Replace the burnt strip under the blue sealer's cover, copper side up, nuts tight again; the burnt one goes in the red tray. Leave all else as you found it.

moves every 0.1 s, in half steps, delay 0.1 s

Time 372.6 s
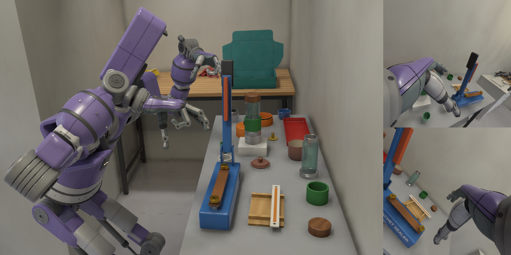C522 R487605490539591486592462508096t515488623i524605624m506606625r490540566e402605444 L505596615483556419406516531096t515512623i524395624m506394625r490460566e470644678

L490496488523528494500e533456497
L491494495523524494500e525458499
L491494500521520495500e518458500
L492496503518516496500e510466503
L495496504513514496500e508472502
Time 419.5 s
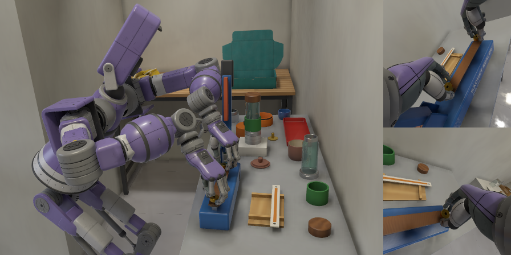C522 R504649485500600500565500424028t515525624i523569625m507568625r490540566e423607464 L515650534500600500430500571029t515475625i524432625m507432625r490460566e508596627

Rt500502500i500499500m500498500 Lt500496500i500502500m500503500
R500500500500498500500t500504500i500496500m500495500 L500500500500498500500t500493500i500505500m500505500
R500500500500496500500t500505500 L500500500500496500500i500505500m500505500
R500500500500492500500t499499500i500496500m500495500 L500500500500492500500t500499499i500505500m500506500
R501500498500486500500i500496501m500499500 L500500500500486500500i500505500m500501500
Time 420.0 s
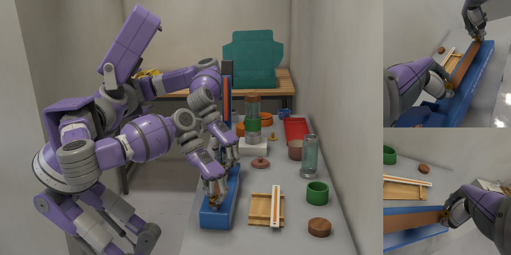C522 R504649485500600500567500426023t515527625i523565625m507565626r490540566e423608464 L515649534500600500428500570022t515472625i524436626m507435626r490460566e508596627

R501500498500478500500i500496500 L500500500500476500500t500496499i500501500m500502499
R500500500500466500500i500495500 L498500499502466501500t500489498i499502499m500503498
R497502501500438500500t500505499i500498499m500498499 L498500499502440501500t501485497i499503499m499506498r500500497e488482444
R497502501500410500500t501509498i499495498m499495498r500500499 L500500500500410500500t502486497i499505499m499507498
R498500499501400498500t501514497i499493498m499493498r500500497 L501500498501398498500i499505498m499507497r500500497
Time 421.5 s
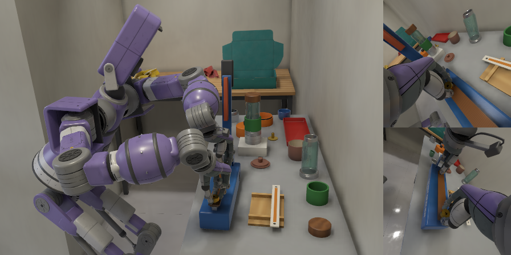C522 R504650485500600500560500580019t515529624i525563626m506562625r490541557e420613463 L515649534500600500446500416019t515470625i524437626m506436626r490458557e494595586

R498498499500504500500t500506499i499496499m500497499 L500500500500504500500t501495499i499503499m500503499
R498498499500508500500t501500500i501500500m500501500r500500501 L500500500500508500500t499500500i500501500m500501500r500500501
R498500499500518500500t500499500i500501500r500499501 L500500500500518500500t499501500i500499500m500499500r500501501
R498500499499534502500t500498500i500502500m500501500 L498500499500534500500t500501500i500499500m500498500
R498500499499558502500t500498500i500502500m500502500 L500500500500558500500t500502500i500498500m500498500
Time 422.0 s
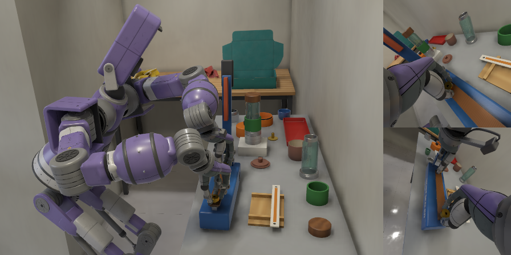C522 R504650485500600500567500574022t515527624i525565626m506564625r490541558e419613462 L515650534500600500438500422022t515472625i524435626m506435626r490458557e495595587

R500500500500582500500t500497500i500503500m500502500e452486493 L501500498500582500500t500503500i500497500m500497500e531490559
R500500500500596500500t500499500 L500500500500594500500t500503500i500497500m500497500
R499498502500596500500 L499500502500594500500r500500502e529482578
R501500503500596500500m500502500r500499504 L502500501499596502500m500499500r500501504
R502500501501602498500i499500500r500499505 L502498501499602502500r500501506
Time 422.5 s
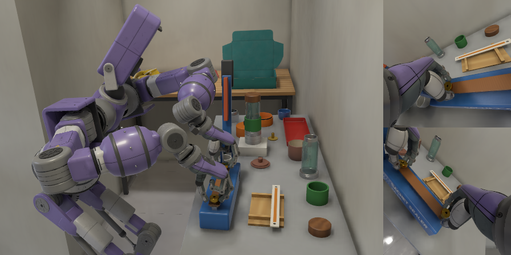C522 R504650485499600500600501504027t515525624i525568626m506567626r490541558e409610461 L515650534500600501401500490029t515475625i524432626m506431626r490459558e502591603

R503500499500606500500r500499506 L500500500499604502500t500499500i499500500r500501506
R503498499500606500500m501501500r500500504e568484513 L500500500499604502500m500501500
R502498501498590499500r500501503 L502500501498586499500m500501500r500500503
R500498500498552499500 L502500501498548499500m500501500
Rr500500501
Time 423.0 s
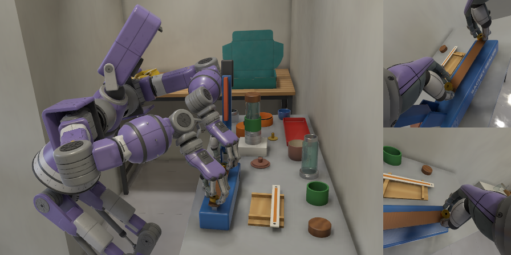C522 R504649485501600500567500426028t515526624i524568626m506569626r490540565e421608463 L515649534501600500428501569028t515475625i523432626m506432626r490460565e508595625

Lm500500499
hold
R500502500499498502500t500504500i500494500m500495500 Lt500494500i500505500m500506500
Rt500505500m500494500 L502500501499498502500i500506500m500505500
R500500500500494500500i500493499 L500500500500494500500t500498500i500506500m500505500
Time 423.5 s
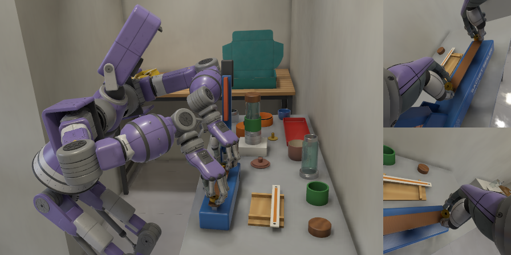C522 R504649485500600500566500425024t515527624i524565626m507566626r490540566e423608464 L515649534500600500429500571024t515473625i523434626m506434626r490460566e508596627

R500500500500490500500t500499500i500498500m500494500 L500500500500490500500t500499499i500506499m500501499
R500500500500484500500t501502499i499497499m500498499 L500500500500484500500t500493498i500502499m500503499
R500500500500474500500t501508498i499495498m500497498r500500499 L500500500500474500500t501487497i499504499m500505498r500500499
R500500500502454501500t501515497i499492498m499496498r500500497 L500500500502456501500t502482495i499505498m500507497r500500497e492484462
R500500500502426501500t500514497m499495498 L500500500502426501500t502482495i499507498m500508497
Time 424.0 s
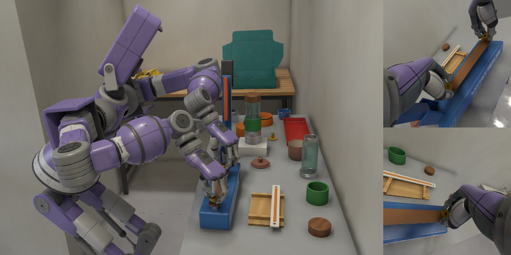C522 R504649485500600500578500437021t516527624i524563625m507562625r490540565e420608463 L515649534500600500418500558020t514472625i524437626m506436625r490460565e508595624

R500500500500406500500r500500497 L501500498501404498500r500500497e480482417
R498500499501402498500t500514496i498492497m500494497r500500497 L501500498501402498500r500500497
R498500499501404498500i498491497e477504497 L500500500500404500500t503483495
R500500500500402500500m500493497r500500497 L500500500500402500500t504483495r500500497e467498415
R500500500500404500500r500501497 L500500500501404498500
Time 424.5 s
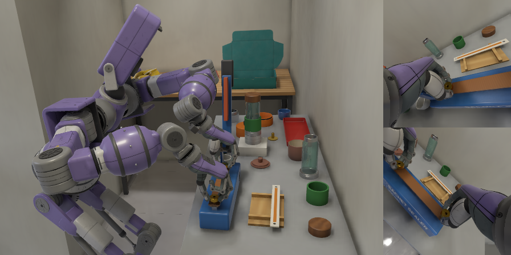C522 R504649485500600500598500518019t515529624i524563626m506563625r490540560e409610461 L515649534499600499403499475019t514471624i524438625m507436625r490460561e503593604

R498500499502402501500 L500500500501402498500m499508497r500499497e466518426
R500500500502400501500 L500500500500400500500e463516432
R500500500501434498500r500501498 L500500500500436500500
R498500499501472498500 L498500499500476500500r500499498
hold
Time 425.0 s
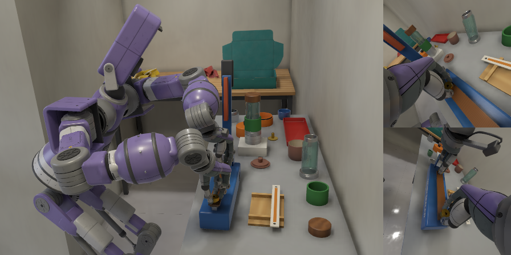C522 R504649485501600501561499580019t515529624i524563626m506562625r490542557e419612463 L515649534500600500446500416019t515470624i524437626m506436625r490459557e494595587

Rt499513496r499501499
Rt499511497i499492498m500495498 Lt502487497i498507498m500506498r500499500
R500500500499504502500t500504499i500497499m500498499r500501500 L500500500500504500500t501495499i499503499m500502499
R500500500499510502500t500499500i500501500m500501500r501499501 L500500500500510500500t500501500i500499500m500499500r500500501
R498500499500524500500 L500500500500524500500t500501500m500499500r500501500
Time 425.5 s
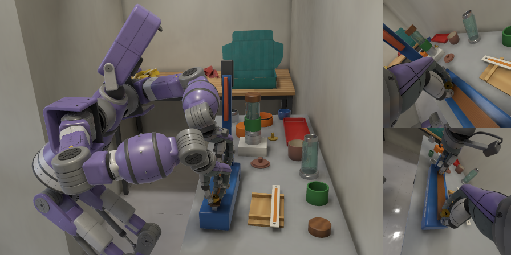C522 R504649485500600501561500579020t515529624i525564626m506563625r490543556e420612463 L515649534500600500444500417020t515471625i524436626m506436625r490457556e494595586

R498500499500540500500t500498500i499502500m500502500 L501500498500540500500t500502500i500498500m500498500r500501500e510482523
R498500499497566501500t501498500i500502500m500502500 L500500500500564500500t500502500i500498500m500498500e524490544
R500500500499586502500t501497500i500503500m500502500 L500500500500586500500t500503500i500497500m500497500
R500500500500596500500 L500500500499596502500i500497500r500500501e531480575
R499498502501596498500t500499500 L500498500500594500500m500499500r500501505
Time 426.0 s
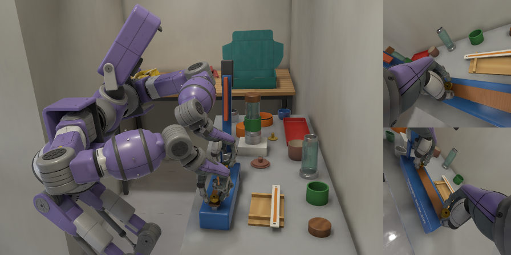C522 R504650485499600500594501534027t515525624i524568626m506567626r490542557e411611461 L515649534500600500408500460027t515474625i524433626m506432626r490458556e499593596

R501500503501598498500m500501500r500499504 L500500500500598500500r500502506
R502500501500604500500r500499505e532484503 L500500500499604502500r500502506
R503500499500606500500i499500499r500499506 L502500501499604502500r500501505
R501498498498606499500r500500505 L501500503499602502500
R501498498498580499500r500500504 L502498501498578499500r500499502
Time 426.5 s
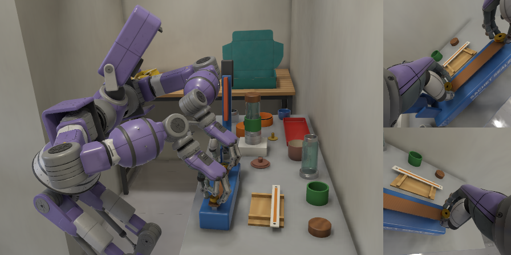C522 R504649485500600501583500444028t515525624i524568625m506568626r491540562e415608462 L515649534500600501414500551029t515475625i524431626m506431626r490460564e506593619

R502500501499538502500 L504500502498536499500i500501500
L501500498r500500501
hold
Ri500501500m501499500r500500501 Lt500498500i500502500m500501500
R500500500t500505500i500496500m501494500 Lt500494500i500506500m500506500
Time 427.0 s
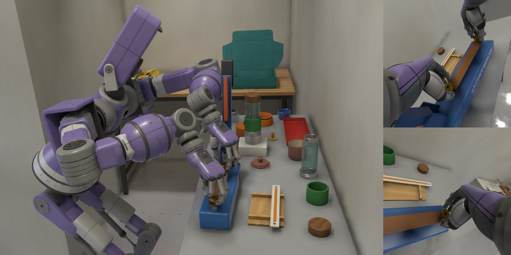C522 R504649485500600500565500424029t515525624i523568625m506568626r491540565e423607464 L515649534501600500430501571029t515475625i524432626m506431626r490460566e508596627

R500500500500498500500i500496500 L500502500501496503500i500506500
R500500500500492500500m500494499 L500502500502492501500t499499500i499507500m500506500
R501500498500488500500t500499500i500496500m500499499 L500500500500488500500t500498499i499503499m500501499e497490492
R500500500500480500500i500496500 L500500500500482500500t500492498i499504499m500503499r500500499
R500500500500472500500t500502499i500501500m500499499 L500500500500472500500t501485496i499505498m500505497r500500497
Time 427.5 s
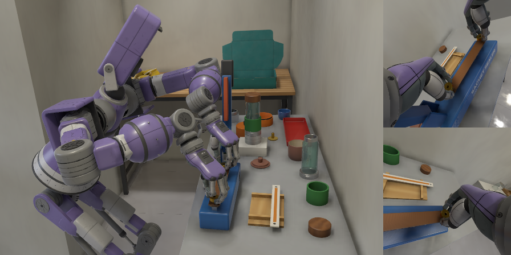C522 R504649485500600500570500429023t515526625i523564625m507563625r491540566e422607464 L515649534500600500425500566022t515474625i524438626m506436626r490460566e508595626

R500502500500448500500t500508498i500499499m499496499r500500499 L500500500500446500500t502483495i499507497m500508497
R499502502500418500500t500512497i499496498m499494498r500500497 L500500500500418500500r500500497e485484429
R498500499501402498500t500512497 L500500500501402498500i499508498r500500497
R498500499503400499500t500512497i499495499m500493498r500500497 L500500500501400498500t502485496r500500497e473490412
R500500500502402501500t500513497i499494499m500492498r500500497 L500500500500402500500r500500497
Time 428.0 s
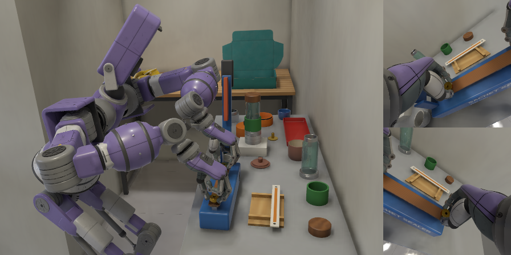C522 R504650485499600500599501487020t516529624i523564625m506563625r491540563e411609461 L515649534500600500400500506019t515471624i524438625m506436625r490460561e505593612

R500500500500404500500m500492497e506502501 L500500500500404500500e467500420
R500500500501400498500t499512497i499493498r499500497 L500500500502402501500t503485496r500499497
R500500500501400498500r499500497 L500500500503402499500e463518423
R500500500500408500500 L498500499501410498500e464514434
R500500500500446500500r500501497 L498500499498448499500r500499499
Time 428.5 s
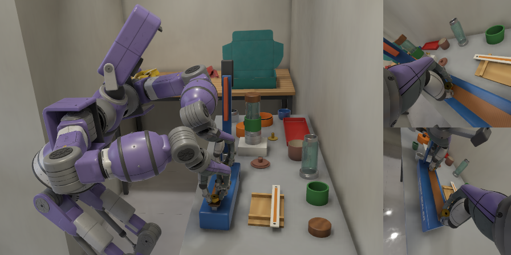C522 R504649485500600500572500570019t516529624i523564625m506562625r490541559e415611462 L515649534500600501434500425019t515471624i525438626m506436625r490459557e497594590

hold
Rt498512496i499494498
R498500499500500500500t498511497i500495498m500493497r500501499 Lr499499499
Rr500502499
hold
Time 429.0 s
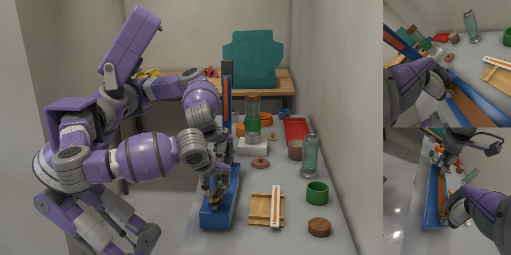C522 R504649485500600500560500580019t516529624i524564625m506562625r490542556e420611463 L515649534500600500446500416019t515471624i525438626m506436626r490458556e494595586

Rt499507498i499497499m500495498 L498500499500502500500t501491498i498506498m500506498
R498498499500504500500t500502500i499499500m500499500r500499500 L498500499500506500500t500498500i500501500m500501500
R498498499500512500500t500499500i500501500m500501500r500499501 L498500499500514500500t500501500i500499500m500499500
R498500499500528500500t500498500i500501500m500501500 L501500498500530500500t500501500i500499500m500498500
R500500500500548500500t500498500i500502500m500501500 L501500498500548500500t500502500i500498500m500498500
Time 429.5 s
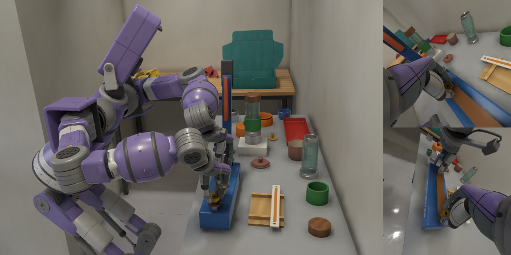C522 R504649485500600500565500576022t515528624i524565625m506564626r490542556e419611463 L515649534500600500441500420022t516472625i525436626m506434626r489457556e494595587

R500500500500574500500t500498500i500502500m500501500 L500500500500574500500t500503500i500498500m500498500e529490553
R498500499500592500500m500501499 L500500500499592502500t500503500i500497500m500497500
R499498502500598500500 L500500500499596502500t500501500e530480576
R501498503500596500500 L501500503500594500500i500496500m500499500r501501503
R500500500500600500500e515484501 L502500501500600500500i499498499m500500499r501502506
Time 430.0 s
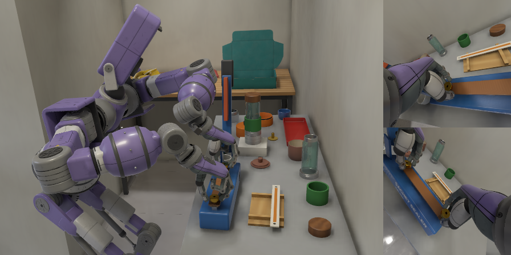C522 R504649485499600500599501510026t515526624i524568625m506566625r490542557e409610461 L515649534500600500402500483029t516475625i525433626m506431626r489457556e501591601

R503500499500602500500i500498500 L500500500499602502500m500501499r501502507
R503500499500606500500i500499500m500501500r500499501 L500500500499606502500r500501506
R502500501498602499500m500502500r500499502 L502500501499598502500i500501500r500500504
R500498500498566499500i500501500r500499505 L502498501498564499500
R501498498500526500500r500499506 L502500501r500500502
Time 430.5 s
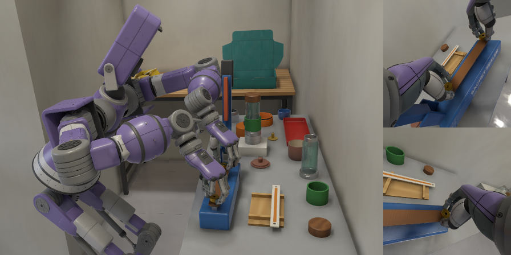C522 R504649486500600500569500428027t515526624i524567625m506568625r490541558e420607463 L515649534500600501426500567029t516475625i524431625m506431625r490460565e508595624

R499500497r500499506 L499500497499504502500
hold
Ri500501500
Lt499500500
hold
R500500500500498500500t500505500i500496500m500496500r500500501 L500500500500498500500t499494500i500505500m500505500
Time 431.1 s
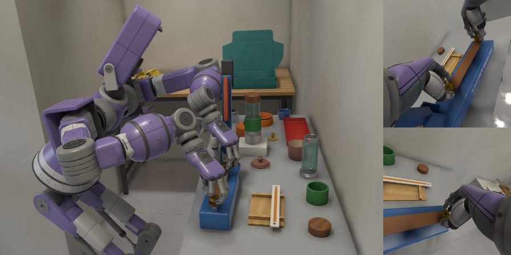C522 R504649485500600500565500424028t515526624i524568625m506568625r490540565e423607464 L515649534500600500430500571028t515475625i524432625m506431625r490460566e508596627

R500500500500496500500i500496500 L500502500500496500500t500494500
R500500500500494500500t500502500m500496500r500500501 L500500500500494500500t500499500i500505500m500505500
R500500500500490500500t500499500i500496501m500496501 L500500500500490500500i500506500m500505500
R501502498500482500500i500501500m500496500 L501500498500484500500t500497499i499501500m500501500
R500502500500472500500m500495500e478498495 L500500500500472500500t501490498i499502499m500502499r500500499e495486479
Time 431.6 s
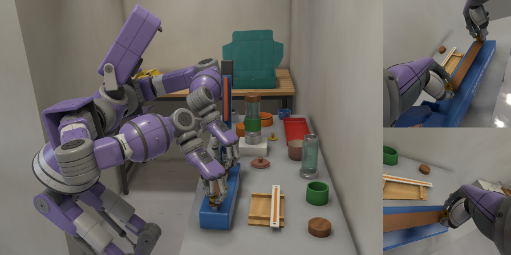C522 R504649485500600500569500427023t515527625i524565625m506564625r490540566e422607464 L515649534500600500426500568023t515474625i524437626m506436626r490460566e508596626

R499500502500454500500t500507499i499497499m500499499 L500502500500452500500t502484496i499503498m500504498r500500497
R499500502500424500500t501512497i499494499m500498498r500500497 L500502500502424501500t503482495i499506498m500506497
R500502500502404501500t500509498m500497498 L500500500502406501500i499507498r500500497e479482415
R500500500502402501500t500508498i499494499m500495498r500500497 L501500498501402498500m499507497r500500497
R500500500501402498500t500510498i499493498m500494498r500500497 L501500498501402498500r500500497
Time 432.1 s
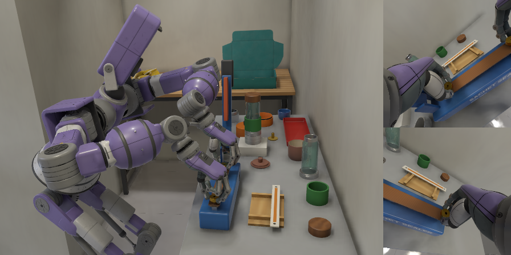C522 R504649485499600500597501474020t515529624i524564625m506563625r490540564e412608461 L515649534499600500402499520020t514471624i524437625m507436625r490460563e505592613

R500500500499404497500t501511497i499492498 L500500500501402498500r500500497e467502415
R500500500500404500500t501513496m500493497r500500497 L500500500500404500500e463498423
R500500500500398500500r500501497 L500500500500398500500r500499497
R499500502501404498500i498492497e558502510 L500500500502406501500e465520432
R499500502501438498500r500501497 L500500500502440501500
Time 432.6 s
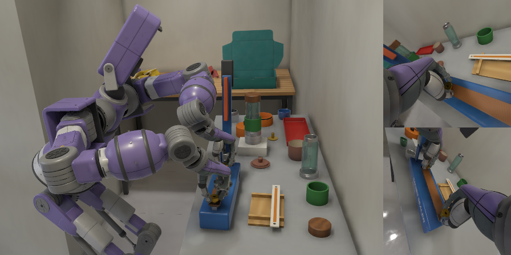C522 R504649485499600500579500561019t515529624i524564626m506562625r490541559e415611462 L515649534500600499426500433020t515471624i524438625m506436625r490459559e497594592

L498498499t502485496r500499498
Rt500511497i499493498m500495498r500501498 Lt502487497i499506498m500507498
Rt500508498i500494499m500496499 Lt501490498i499505499m500506498
Rt500507498i500495499m500497499 Lt501492499i499504499m500504499r500499500
R497500501500502500500t500502500i499498500m500499500 L500500500500504500500t500498499i500502499m500502499r500500501
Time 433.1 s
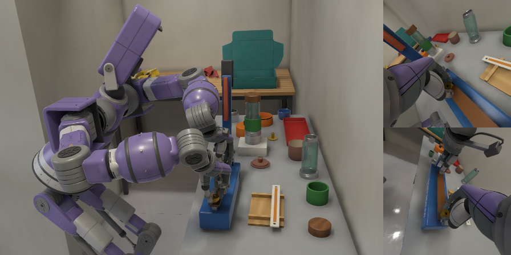C522 R504649485500600501560499580019t515529624i524564625m506562625r490542556e420611463 L515649534500600500446500416020t515471624i524437625m506436625r490458556e494595586

R498500499500510500500t500499500i499501500m500500499r500499501 L500500500500510500500t500501500i500500499m500500499
R498500499499524502500i499501500m500501500 L500500500500524500500i500499500m500499500r500501500
R498500499499542502500t501498500i500502500m500502500 L500500500498542499500t500502500i500498500m500498500
R500500500498568499500i500502500m500502500 L500500500500568500500t500502500i500498500m500497500
R500500500498590499500i500502499 L500500500500588500500t500503500i500498500
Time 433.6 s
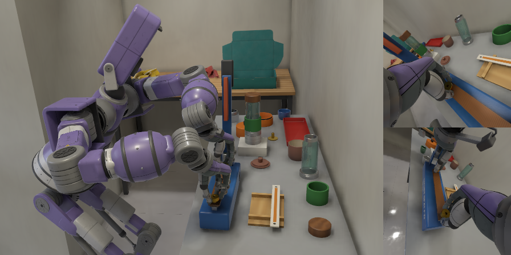C522 R504649485499600500574500568023t515527624i523566626m506565625r490541557e416611462 L515649534500600500431500427023t515473625i525435625m506434625r490458556e496594590

R499500502500596500500 L500500500500596500500t500501500i500497500r500500501
R499498502501596498500e486484497 L499500502500596500500r500501505
R500500500500600500500i500499500 L500500500499600502500i499498500
R503500499500602500500 L500500500499600502500r500501506
R503500499500606500500 L502500501499602502500r500501505
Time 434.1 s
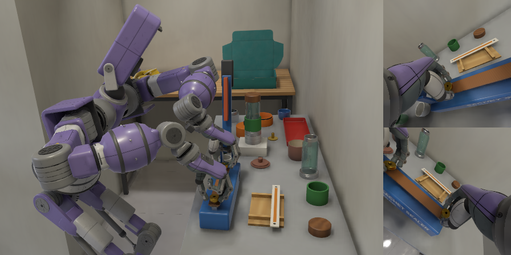C522 R504649485499600500599501487026t516526624i523568625m506566625r490541557e410608461 L515649534500600500400500507028t515475625i524432625m506432625r490459560e504591609

R503500499500606500500m500501500r500500501 L502500501499602502500e519522586
R502500501498576499500i500501500m500502500r500499505 L502500501498574499500r500500503
R500500500498532499500r500499506 L502500501498530499500
hold
hold
